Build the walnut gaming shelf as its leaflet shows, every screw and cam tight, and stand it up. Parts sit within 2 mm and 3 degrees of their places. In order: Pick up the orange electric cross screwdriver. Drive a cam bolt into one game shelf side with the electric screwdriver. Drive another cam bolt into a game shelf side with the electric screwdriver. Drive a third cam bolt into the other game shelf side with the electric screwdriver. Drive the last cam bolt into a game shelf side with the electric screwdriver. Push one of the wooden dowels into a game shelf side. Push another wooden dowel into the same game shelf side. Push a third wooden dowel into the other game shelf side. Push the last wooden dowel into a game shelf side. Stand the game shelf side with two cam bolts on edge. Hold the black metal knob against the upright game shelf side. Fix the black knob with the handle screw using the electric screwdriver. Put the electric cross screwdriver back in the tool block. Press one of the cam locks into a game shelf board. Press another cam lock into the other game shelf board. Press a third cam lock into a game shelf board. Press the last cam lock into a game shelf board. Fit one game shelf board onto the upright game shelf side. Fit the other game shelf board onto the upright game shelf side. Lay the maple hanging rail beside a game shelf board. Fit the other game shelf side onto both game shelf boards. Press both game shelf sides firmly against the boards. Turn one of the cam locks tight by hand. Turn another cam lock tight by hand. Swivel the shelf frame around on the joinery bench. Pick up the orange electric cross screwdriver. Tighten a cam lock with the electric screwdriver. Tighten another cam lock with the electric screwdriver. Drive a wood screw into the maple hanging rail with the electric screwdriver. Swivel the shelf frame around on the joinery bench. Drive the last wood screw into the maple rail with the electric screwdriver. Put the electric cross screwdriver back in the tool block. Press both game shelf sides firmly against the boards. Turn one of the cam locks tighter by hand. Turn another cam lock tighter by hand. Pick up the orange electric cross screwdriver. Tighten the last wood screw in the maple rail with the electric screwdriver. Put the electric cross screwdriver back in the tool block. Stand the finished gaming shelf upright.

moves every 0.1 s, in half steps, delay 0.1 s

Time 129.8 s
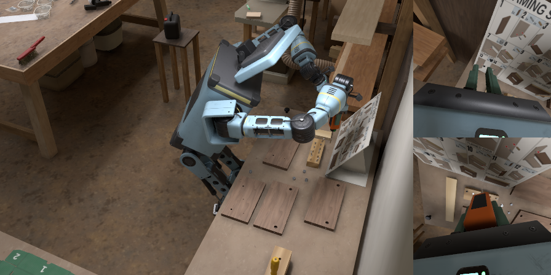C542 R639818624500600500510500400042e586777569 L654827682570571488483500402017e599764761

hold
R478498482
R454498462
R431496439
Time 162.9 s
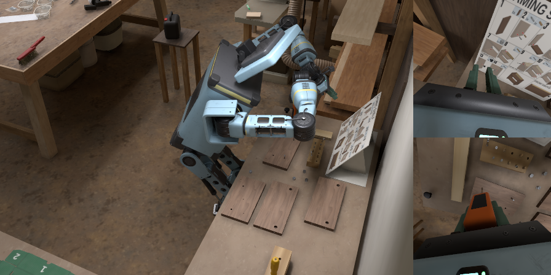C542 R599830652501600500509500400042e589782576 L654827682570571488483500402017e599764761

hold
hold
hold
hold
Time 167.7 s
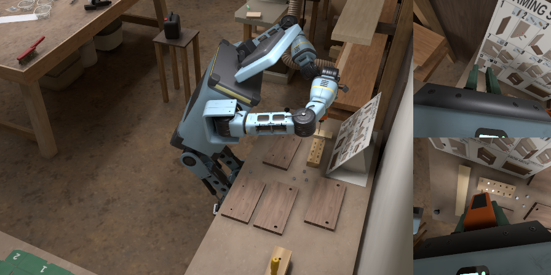C542 R631821643499600500509500400042e590778580 L654827682570571488483500402017e599764761

R504498499
R500498500
hold
hold
L482500498
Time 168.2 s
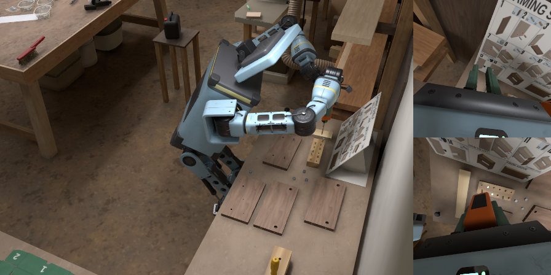C542 R633820643500600500509500400042e590778581 L654827682570571488483500402017e599764761

L462500497
L439500495
L425500494
L437502495
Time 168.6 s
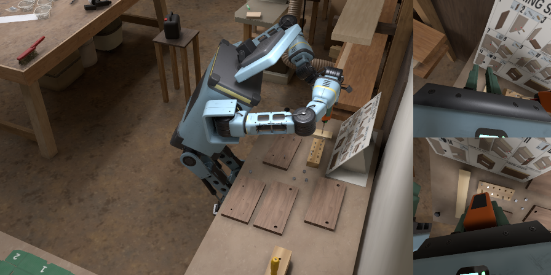C542 R633820643500600500509500400042e590778581 L644827682570571488483500402017e598763762

L460502496
L480502497
hold
hold
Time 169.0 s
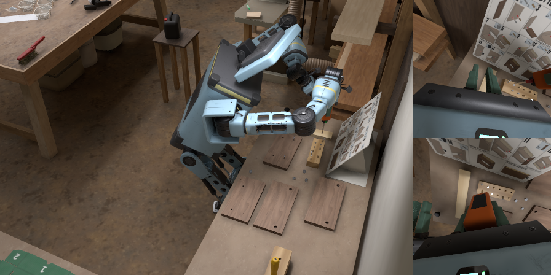C542 R633820643500600500509500400042e590778581 L637827681570570488483500402017e598763761

hold
B500501505
B502505518
B504511536
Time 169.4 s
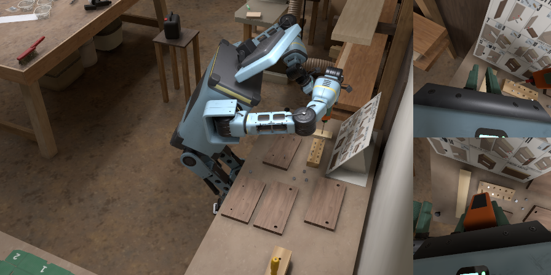C542 R633820646500600500511500401042e592778583 L636827684570571490485500401017e597763764

B506517551
B506519559
B506519558
B505516551
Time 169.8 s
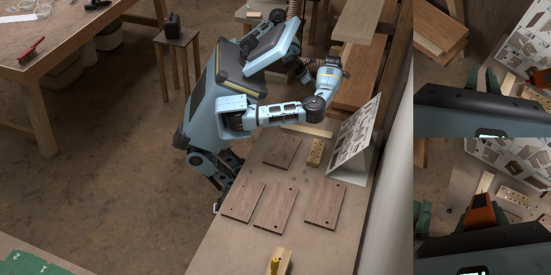C542 R638821672500600499525500403042e604778600 L635828710571571500499500400017e586763780

B504511537
B502505518
hold
hold
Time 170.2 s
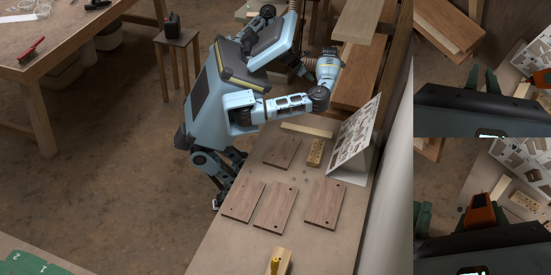C542 R638821689500600499534499406042e613778617 L632828727571571506509500400017e574763794

hold
hold
hold
hold
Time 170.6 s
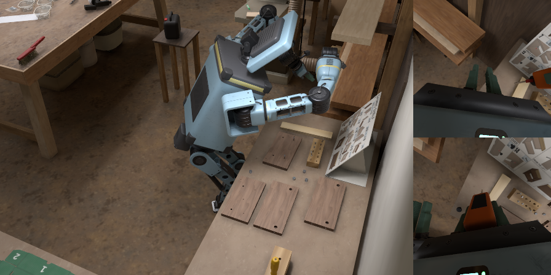C542 R638820688500600500534500406042e612778616 L632827726571571506508500400017e575763793

hold
R497498479500504500500
R495498453500508500500
R493496420500512500500
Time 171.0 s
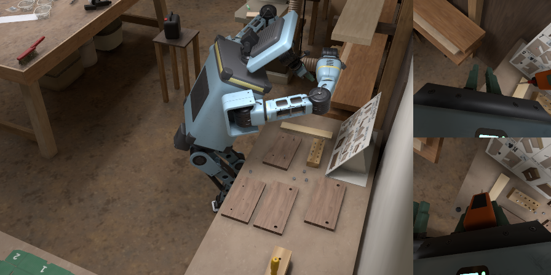C542 R638821685500600500532500405042e613778615 L632827726571571506508500400017e575763793

R491496397500516500500
R491496387500518500500e484500389
R489498386500520500500e476500389
R490496392500518500500e473504403
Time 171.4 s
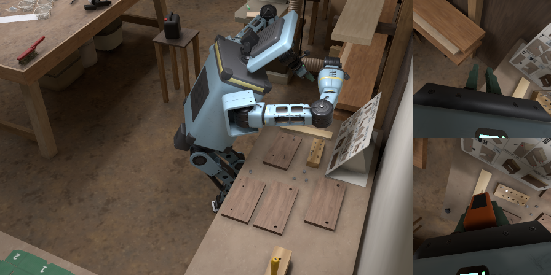C542 R635820662500600500520500402042e611780594 L632827725571571506508500400017e575763793

R491498405500516500500e470504414
R493496430500512500500
R497498456498508501500
R499496481
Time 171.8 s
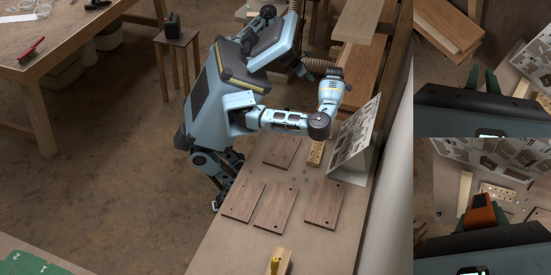C542 R633820643500600500509500400042e604781574 L632827725571571506508500400017e575763793

R499498496500500500500
hold
hold
R506500500501500502500
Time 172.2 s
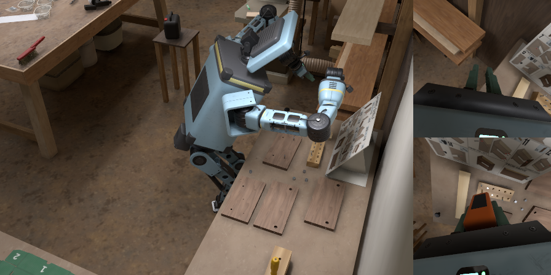C542 R633820643500600500509500400042e604781573 L632827725571571506508500400017e575763793

R513504497502500507500
R521506497503500511500
R528508495502500515500
R530510495504500517500
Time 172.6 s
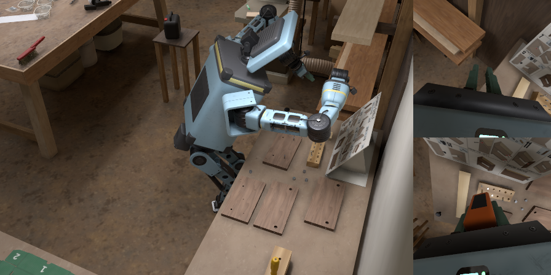C542 R637821642494600502509503400042e604782574 L632827725571571506508500400017e575763793

R530512495504500516500
R528510495504500516500
R526510494505500514500
R515510498504500509500
